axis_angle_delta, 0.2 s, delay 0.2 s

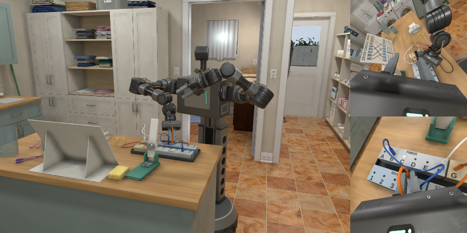R 539 90 80, 50 49 -71, 71 -70 2, 10. L 525 142 359, 28 -83 -49, -79 9 -60, 50. Base. Camera 1796 1044 631, -78 -58 -25, -60 80 0

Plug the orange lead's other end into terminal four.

right position: 0.0 0.0 0.0; rotation: 0.79 0.50 0.34 0.1; gripper: 0.0
left position: 1.4 0.5 -0.3; rotation: -0.02 0.80 0.60 34.9
base: 0.0 0.0 0.0
